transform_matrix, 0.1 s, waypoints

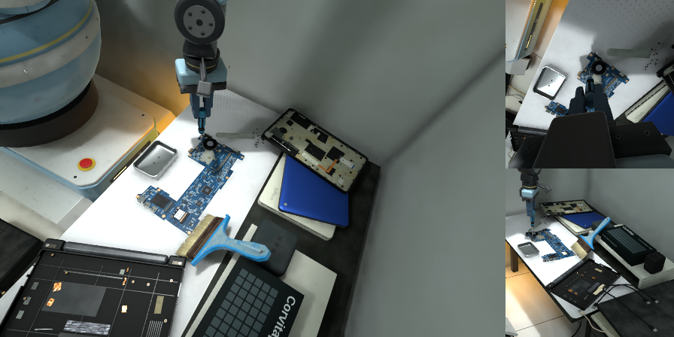R 560 55 139, 2 -3 -100, 70 71 0, 17. Camera 796 -333 595, -11 56 -82, 89 43 17
matrix: -0.711 0.702 0.022 0.560 0.702 0.712 -0.026 0.055 -0.034 -0.004 -0.999 0.139; gripper: 0.017

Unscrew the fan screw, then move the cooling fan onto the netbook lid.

matrix: -0.990 0.137 0.031 0.558 0.137 0.991 -0.004 0.051 -0.031 0.000 -1.000 0.136; gripper: 0.000
